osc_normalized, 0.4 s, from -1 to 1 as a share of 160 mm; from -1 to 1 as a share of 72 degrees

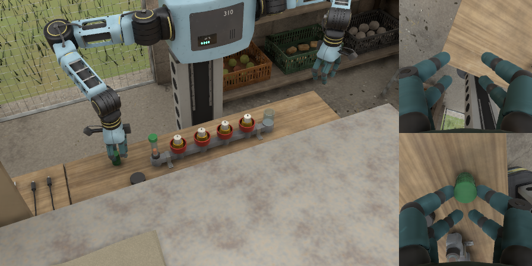R 291 -432 848, 0 0 -100, -97 26 0, 24, tips 18 -20 131, 19 20 131, -19 11 128, -19 -11 128. L 312 333 952, 0 0 -100, 44 -90 0, 39, tips 19 28 131, 19 -27 131, -19 -27 131, -19 27 131. Base. Camera 1196 -472 1783, -67 24 -70, 37 93 -3

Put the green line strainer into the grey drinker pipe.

[0.000, 0.001, 0.185, 0.000, 0.000, 0.000, 0.84, 0.001, 0.010, 0.002, 0.000, -0.006, -0.003, 0.000, -0.008, 0.001, 0.000, 0.001, 0.003, 0.000, 0.000, 0.000, 0.000, 0.000, 0.000, 0.31, 0.000, 0.000, 0.000, 0.000, 0.000, 0.000, 0.000, 0.000, 0.000, 0.000, 0.000, 0.000, 0.000, 0.000, 0.000]
